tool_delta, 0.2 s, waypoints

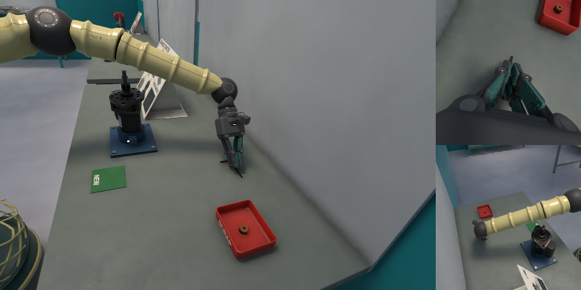R 97 436 594, 23 82 -53, -91 0 -41, 5. Base. Camera 464, 5 53 84, 100 -9 0

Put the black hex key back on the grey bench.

R500500501500500500516 B500500500
